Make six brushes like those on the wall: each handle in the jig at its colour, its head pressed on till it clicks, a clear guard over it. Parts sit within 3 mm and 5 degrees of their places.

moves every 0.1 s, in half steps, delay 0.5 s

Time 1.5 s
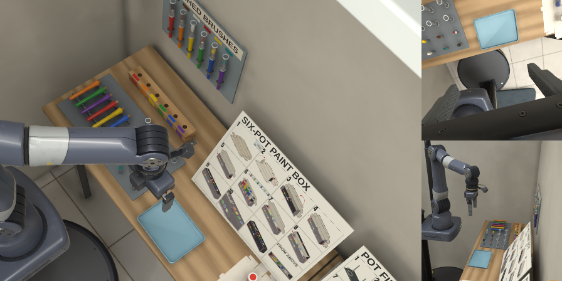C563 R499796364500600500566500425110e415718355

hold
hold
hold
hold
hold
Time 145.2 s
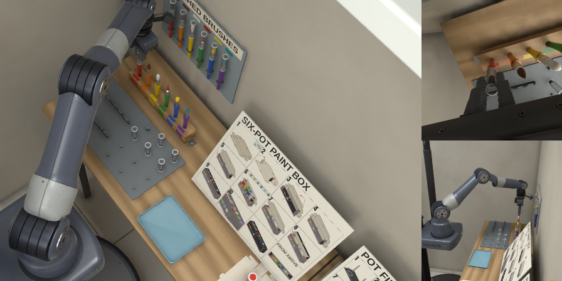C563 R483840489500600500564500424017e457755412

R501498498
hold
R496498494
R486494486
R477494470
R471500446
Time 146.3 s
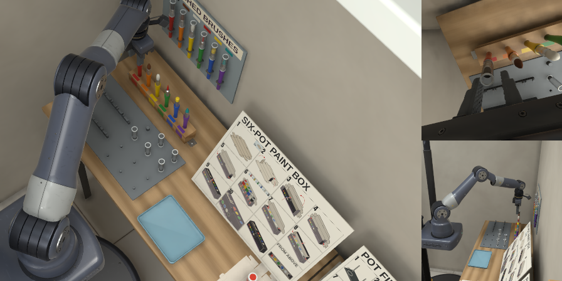C563 R479840484500600500564500424030e456752410

R512534406
R512534408500500500500
R511530416
R508524435
R506516455
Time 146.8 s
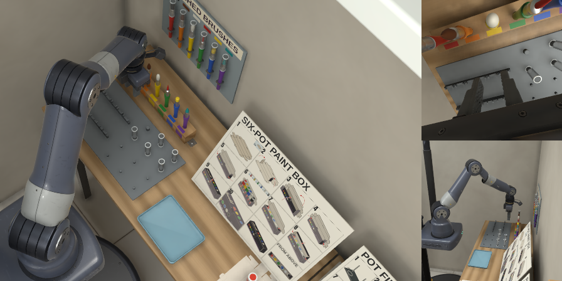C563 R479848460500600500565500424030e455740398

R503508475
R502502490
hold
hold
hold
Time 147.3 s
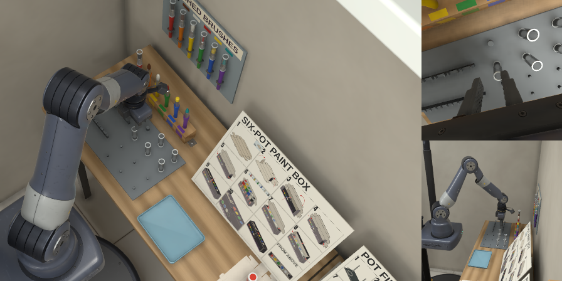C563 R481856439500600500565500424030e457734389

hold
R500500500
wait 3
R501510498
R501522498
R499534497
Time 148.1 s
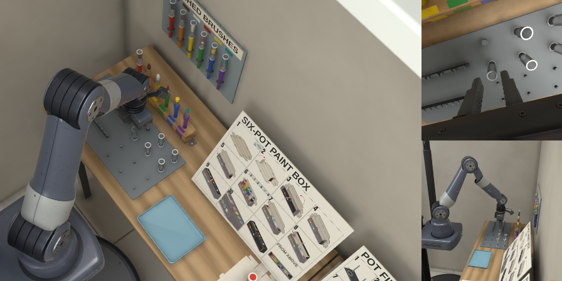C563 R482857438500600500565500424030e457734388

R499540497
R499534497
R501520498
R501508498
hold
hold
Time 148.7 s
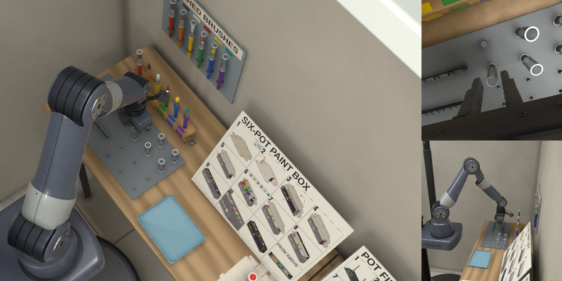C563 R482862437500600500565500424030e459736391

R499498497500500500484
hold
hold
hold
R501492498
R501482498
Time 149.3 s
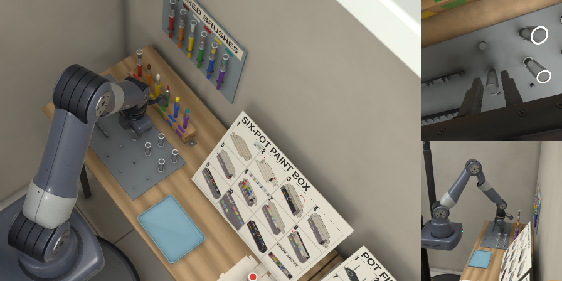C563 R482867437500600500565500424030e460739394

R501460498
R502436501
R503418510
R504410523
R507412537
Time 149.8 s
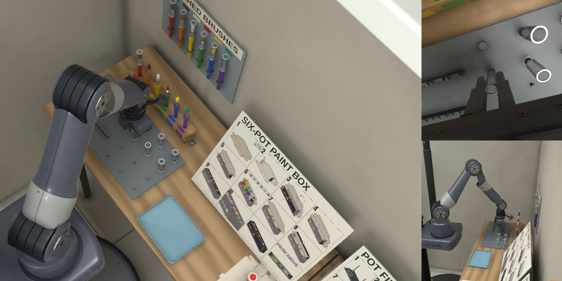C563 R481866437500600500565500424017e460738394

R512420554
R514434570
R514448580
R516454586
R516458586
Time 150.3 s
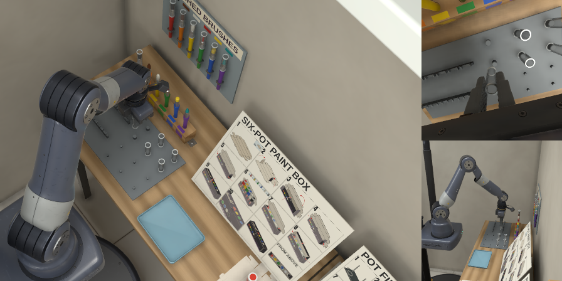C563 R482848440500600500565500424017e455732385

R515460583
R515462579
R511470560
R509480538
R505488521
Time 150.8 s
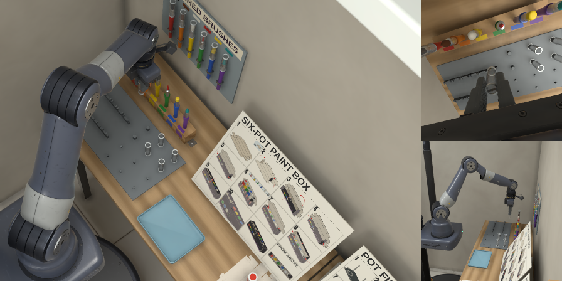C563 R486831460500600499565500424017e456735391

R502494507
hold
hold
hold
hold
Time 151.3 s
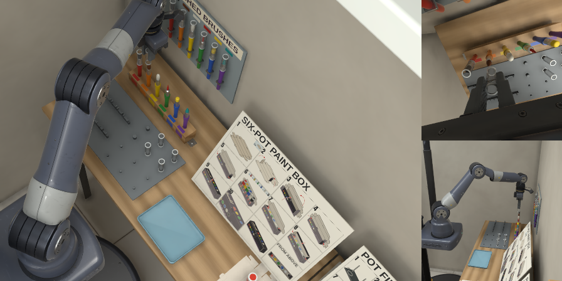C563 R490823479500600499564500424017e459745403

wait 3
R500510496
R500524494
R500532496
R501534496
R499536497
R499534497
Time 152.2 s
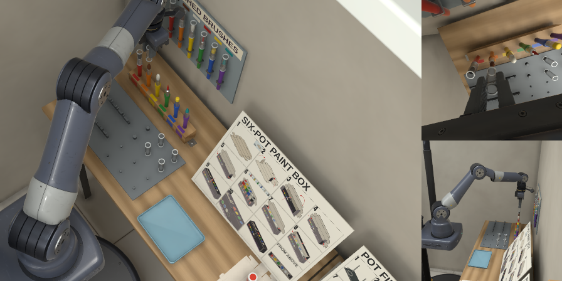C563 R490822480500600500564500424017e459746403

R499534497
R501534498
R501530498
R501520498
R500510496
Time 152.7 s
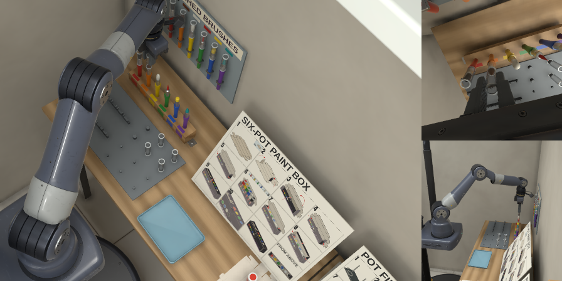C563 R490832480500600499565500424017e460748405

hold
hold
R501498498
R501498498502500501513
hold
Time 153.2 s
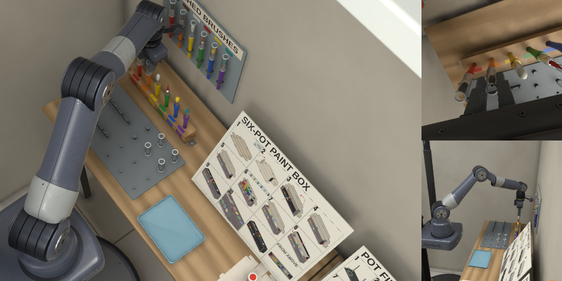C563 R490840480500600499565500424017e460750407

hold
hold
R498496495
R491496490
R484496481
R481498461
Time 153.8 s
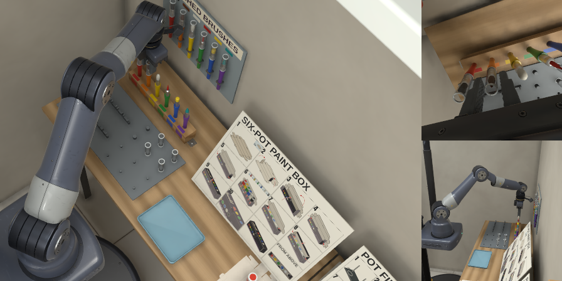C563 R490840480500600500564500424030e461750407

R483504438
R502516422
R526528416
R537534416
R537534416
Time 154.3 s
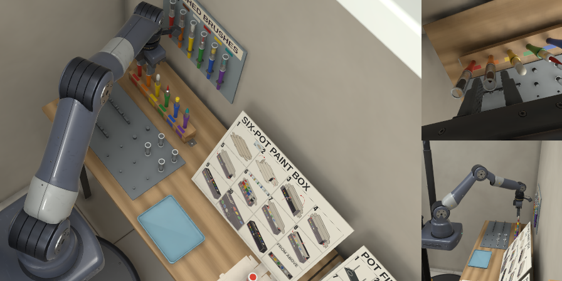C563 R488840478500600500565500424030e459748405

R539534414
R539536416
R534532423
R530528432
R521518450
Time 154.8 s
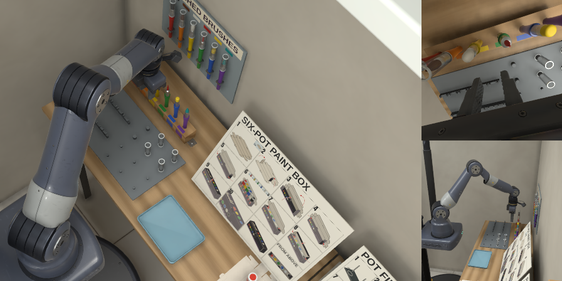C563 R491846458499600500564501424030e460739395

R514510469
R506504485
hold
hold
hold
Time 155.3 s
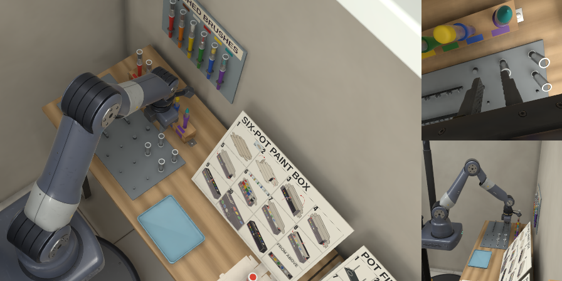C563 R500855437499600501565501424030e466736387

hold
hold
R500500500
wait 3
R499510497
R499522497
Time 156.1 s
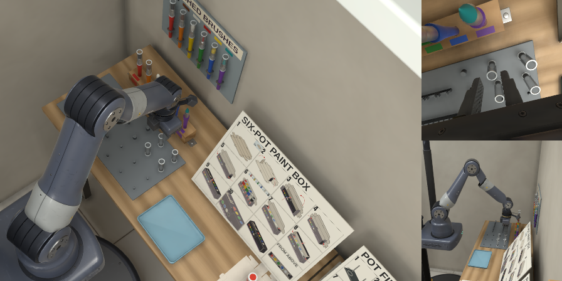C563 R502857433499600500565501424030e467736386

R499534497
R501540498
R501534498
R499522497
hold
hold
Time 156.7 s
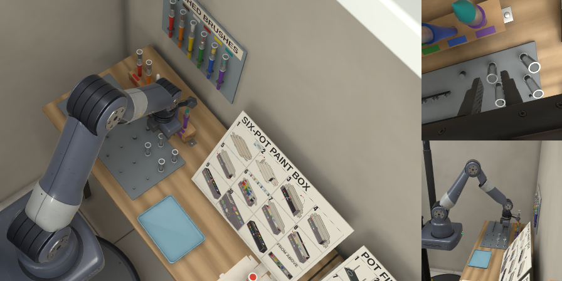C563 R502860433499600500565501424030e468737388

hold
R501500498500500500485
hold
hold
hold
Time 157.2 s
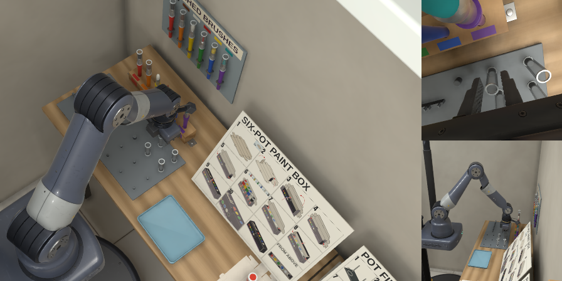C563 R502867433499600500565501424030e471741391

hold
hold
R498490499
R498476499
R500454500
R501426503
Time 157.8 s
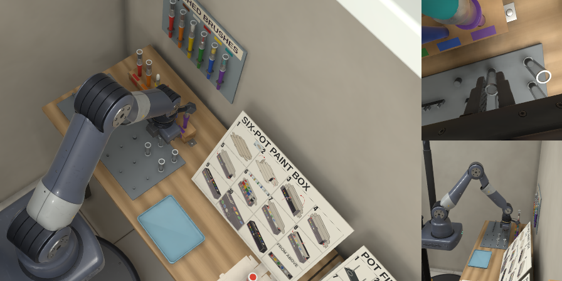C563 R502867433499600500565501424017e471741391

R499408515
R495402530
R492408548
R489418567
R489432579
R489442590
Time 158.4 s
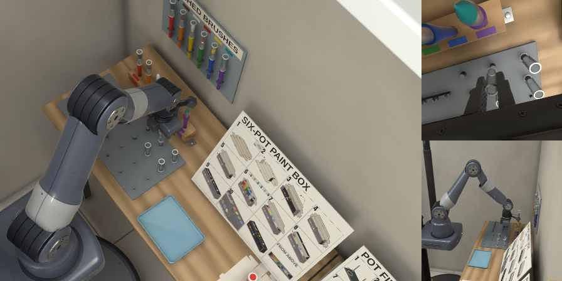C563 R502857434499600500565501424017e467737387

R488450592
R489456586
R491464569
R493474547
R495484524
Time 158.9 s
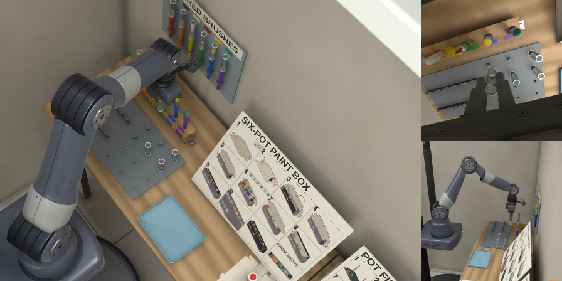C563 R500834449500600500565500424017e461734386

hold
R501498498
hold
hold
hold
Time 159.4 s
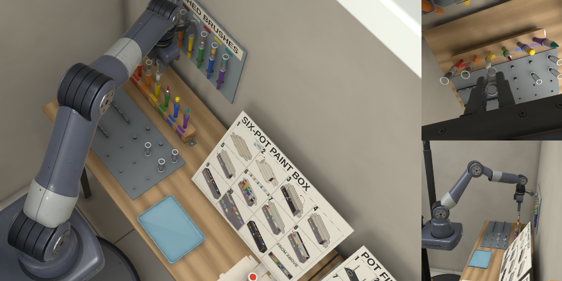C563 R498823470500600500564500424017e462741397

hold
R500498496
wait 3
R500508496
R500518496
R500526496
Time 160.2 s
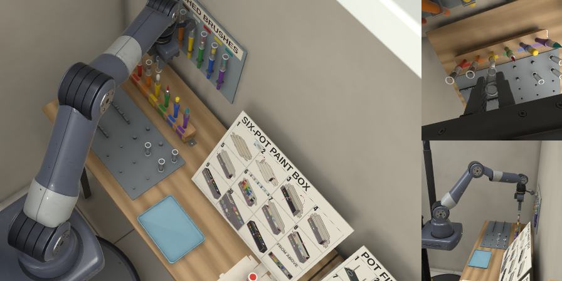C563 R497822471499600500564500424017e462742398

R499530497
R499530497
R499530497
R500528496
R501528498
R501528498
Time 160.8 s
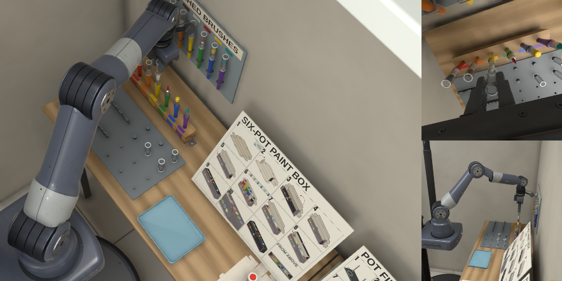C563 R497827471499600500564500424017e462742398

R501530498
R501522498
R501514498
hold
hold
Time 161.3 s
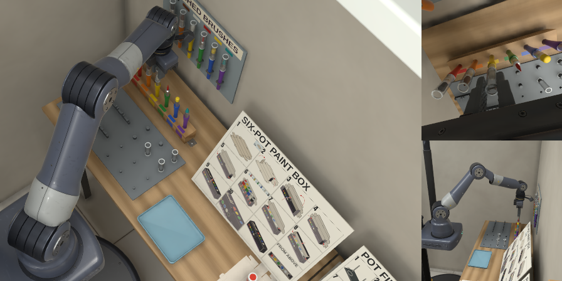C563 R497835471499600500564500424017e463744400

R499498497
hold
R499498497500500500513
hold
hold
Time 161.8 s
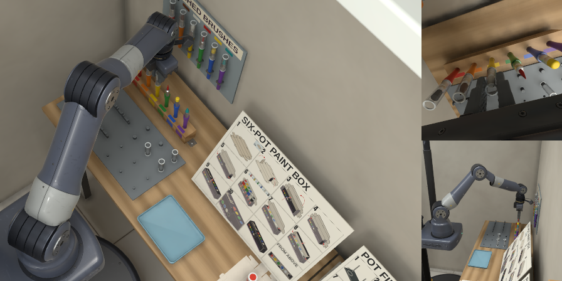C563 R497840471499600500564500424017e464746402

hold
R500498496
R492496488
R479496477
R471500453
R473510425
R486524409
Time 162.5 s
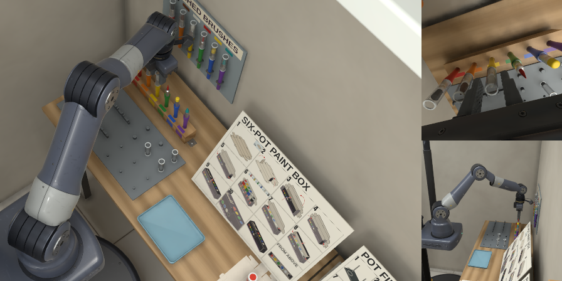C563 R497840471499600500564500424030e463746402

R497538400
R503542398
R504542399
R504540405
R503536413
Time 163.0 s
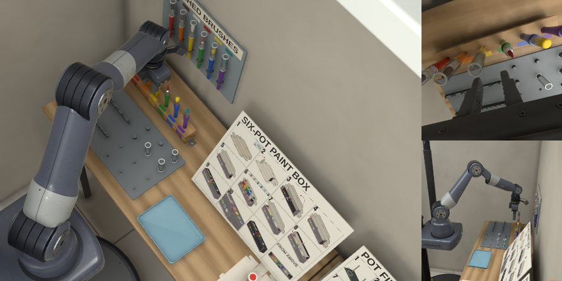C563 R492841461500600500565500424030e460740395

R503526437
R502516460
R501506481
hold
hold
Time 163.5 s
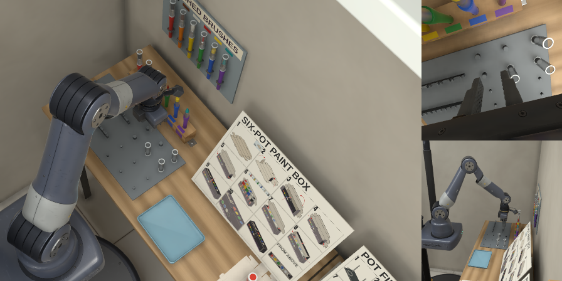C563 R492852434499600500565501424030e461733384

hold
hold
hold
R500500500
hold
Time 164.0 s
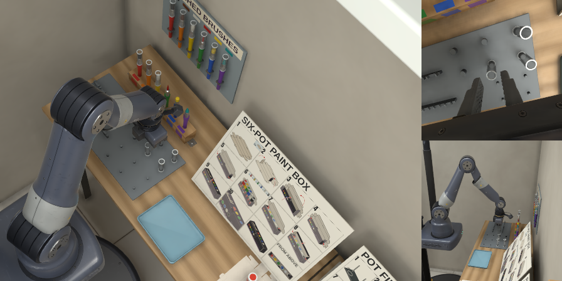C563 R492856425499600500565501424030e462732381

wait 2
R499510497
R499524497
R501536498
R501540498
R500532500
R500520500
R501508498
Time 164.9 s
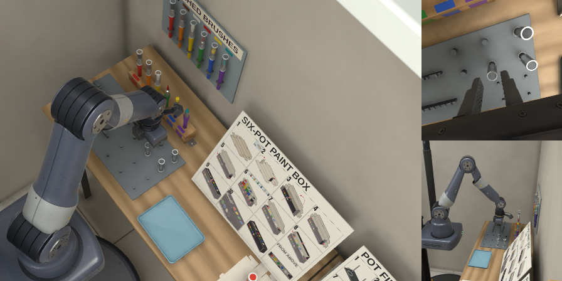C563 R492857425499600500565500424030e462732382

hold
hold
R498500499500500500484
hold
R501498498
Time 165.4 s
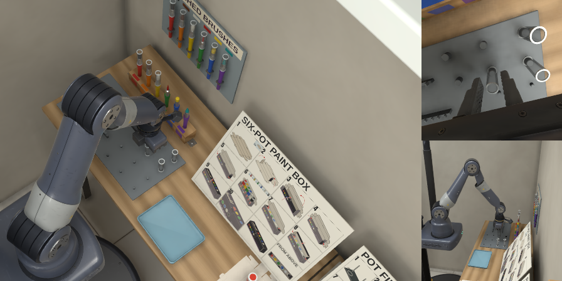C563 R492866425499600500565500424030e466736387

hold
R501496498
R499486497
R498470499
R500444500
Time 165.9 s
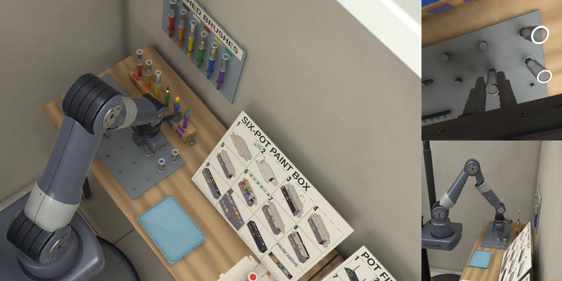C563 R492867425499600500565500424017e466737388

R502420501
R502404505
R505396510
R507398522
R511404532
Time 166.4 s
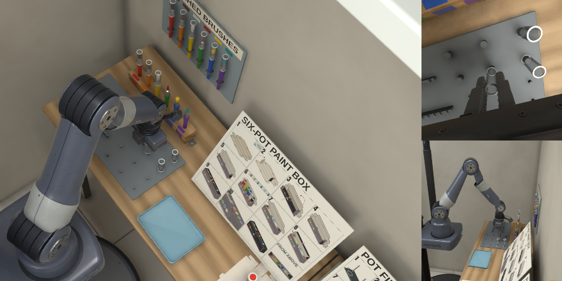C563 R492862425499600500565500424017e465735386

R517414551
R521428568
R526456583
R531480591
R531494591
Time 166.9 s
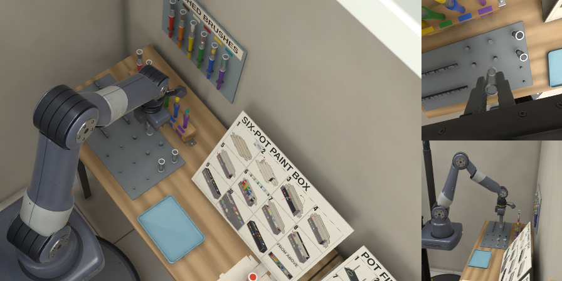C563 R494836429500600500565500424017e456726374

R526498583
R520500559
R512500537
R505498515
hold
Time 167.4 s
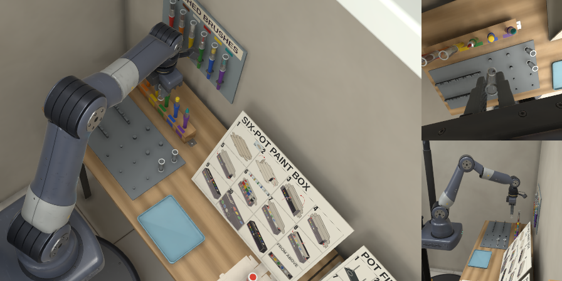C563 R501822450499600499564500424017e459731382

hold
hold
hold
hold
R500498496
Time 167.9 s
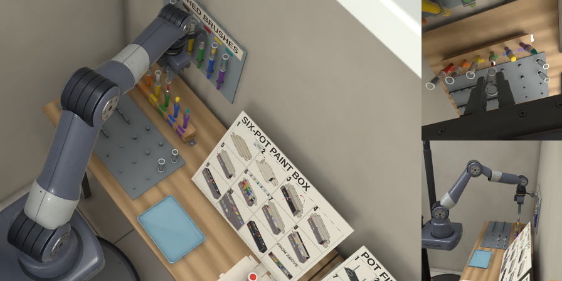C563 R505822463499600500564500424017e464739393

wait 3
R499508497
R500520496
R500526496
R500530496
R499530497
R499528497501500498500
R499528497
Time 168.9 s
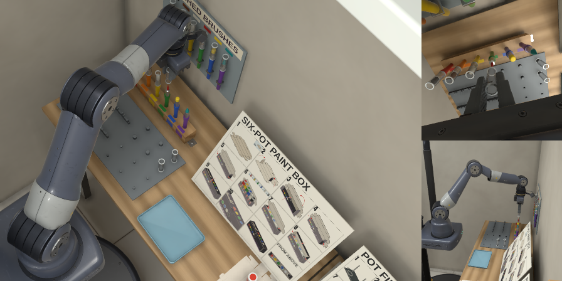C563 R505823462499600500564500424017e464739393

R499530497
R501530498
R501530498
R500522500
R499516497
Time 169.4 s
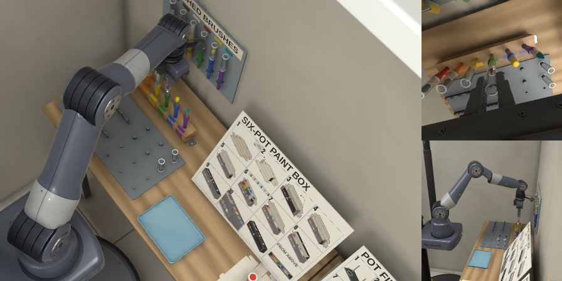C563 R505831462500600500564500424017e465741394

hold
hold
hold
hold
R501504498
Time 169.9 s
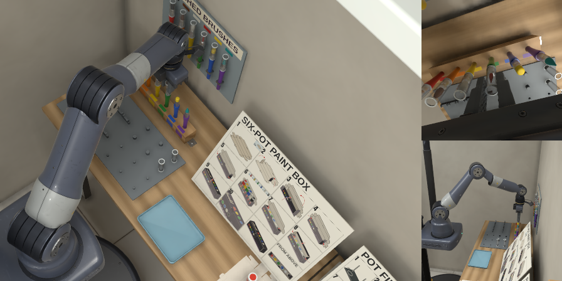C563 R505839462500600500565500424017e466743397

R501508498
hold
hold
hold
hold
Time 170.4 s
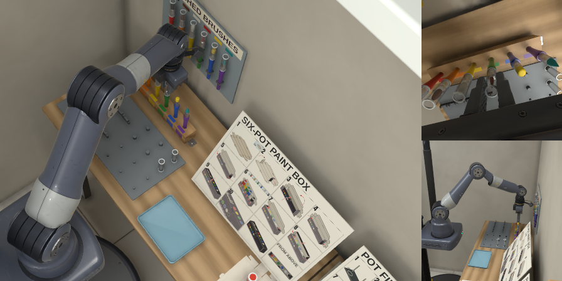C563 R504840462500600500565500424017e466743397

hold
hold
R499498497500500500513
hold
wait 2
R494496493
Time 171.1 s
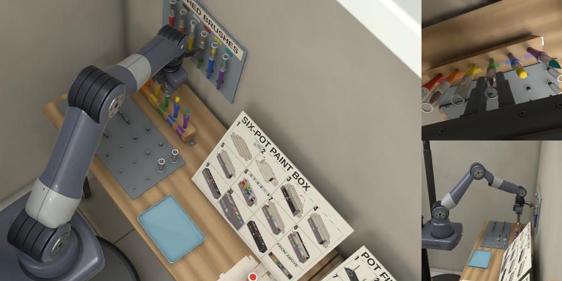C563 R505841462500600500565500424017e466744397

R486494486
R481498467
R482506442
R495516423
R517530412
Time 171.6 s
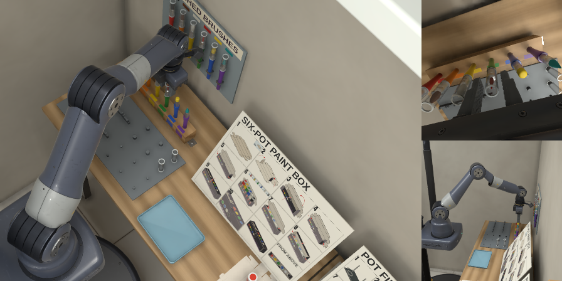C563 R504841462500600500565500424030e466744397

R531538407
R535540408
R536538413
R533538419
R526530433
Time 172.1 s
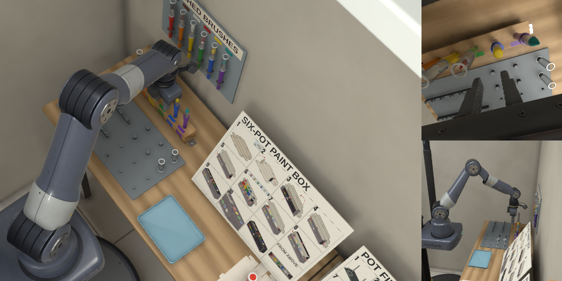C563 R501844448500600500565500424030e464737390

R517520455
R510510474
hold
hold
hold
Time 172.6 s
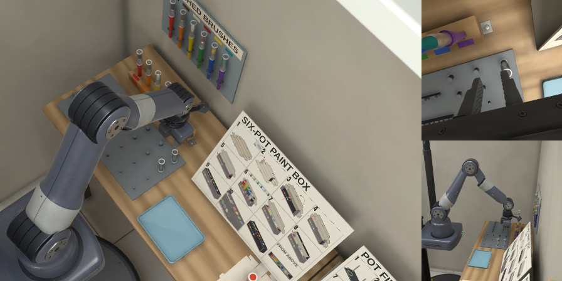C563 R510855425500600500565500424030e470735382

hold
hold
hold
R500500500
hold
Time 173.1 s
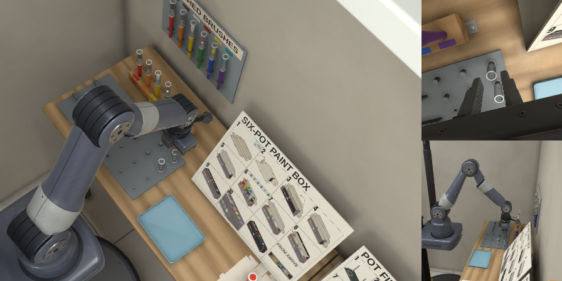C563 R512857420500600500565500424030e472735380

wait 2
R499510497
R499522497
R498534499
R498540499
R499532497
R499520497
hold
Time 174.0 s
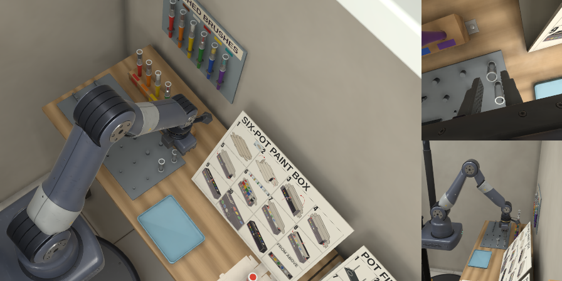C563 R512858420500600500565500424030e473736381

hold
R501498498502500501485
hold
R501500498500500500500
hold
